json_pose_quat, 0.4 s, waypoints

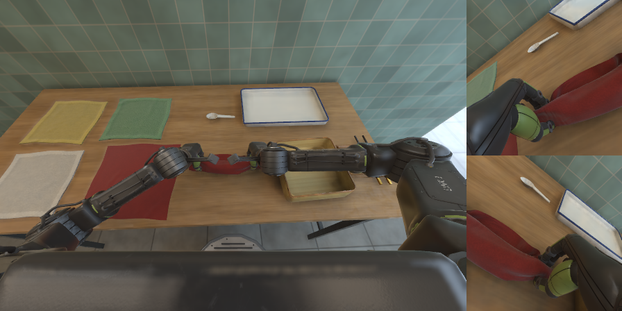R 419 -70 15, 1 8 -100, 100 3 1, 13, tips 15 27 125, 24 54 126, 6 56 125, -10 40 64, -21 39 57. L 414 125 16, 1 -9 -100, -100 -3 -1, 12, tips 15 -28 125, 24 -55 126, 6 -56 126, -10 -40 61, -21 -40 55. Base. Head 0 57. Camera 92 0 576, 54 0 -84, 0 -100 0
{"right": {"position": [0.419, -0.070, 0.015], "rotation": [0.023, -0.696, -0.717, -0.032], "gripper": 0.013, "thumb": [0.015, 0.027, 0.125], "index": [0.024, 0.054, 0.126], "middle": [0.006, 0.056, 0.125], "ring": [-0.010, 0.040, 0.064], "little": [-0.021, 0.039, 0.057]}, "left": {"position": [0.414, 0.125, 0.016], "rotation": [0.029, 0.716, -0.696, 0.037], "gripper": 0.012, "thumb": [0.015, -0.028, 0.125], "index": [0.024, -0.055, 0.126], "middle": [0.006, -0.056, 0.126], "ring": [-0.010, -0.040, 0.061], "little": [-0.021, -0.040, 0.055]}, "base": [0.000, 0.000, 0.000], "head": [-0.002, 0.999]}

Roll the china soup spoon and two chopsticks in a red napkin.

{"right": {"position": [0.419, -0.071, 0.014], "rotation": [0.023, -0.696, -0.717, -0.031], "gripper": 0.000, "thumb": [0.016, 0.044, 0.120], "index": [0.022, 0.047, 0.123], "middle": [0.006, 0.049, 0.123], "ring": [-0.010, 0.040, 0.059], "little": [-0.021, 0.040, 0.054]}, "left": {"position": [0.414, 0.126, 0.014], "rotation": [0.029, 0.717, -0.696, 0.036], "gripper": 0.001, "thumb": [0.016, -0.045, 0.120], "index": [0.022, -0.048, 0.123], "middle": [0.006, -0.049, 0.123], "ring": [-0.010, -0.040, 0.058], "little": [-0.021, -0.040, 0.052]}}
